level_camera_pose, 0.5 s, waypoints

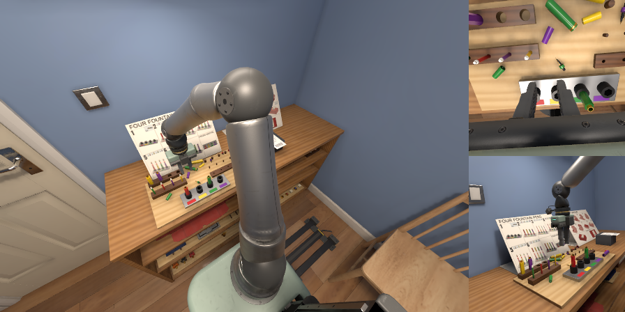R -218 551 454, 0 100 -1, 84 1 54, 28. Base. Camera 690, 0 72 70, 100 0 0
R445638364500600499584501554028 B500500500

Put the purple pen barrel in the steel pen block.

R406645369500600500584500554028
